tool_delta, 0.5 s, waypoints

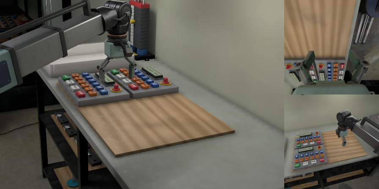R -72 459 1317, 0 100 0, -89 0 -46, 96. Base. Camera 618, 1 36 93, 100 -3 0

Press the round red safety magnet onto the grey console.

done
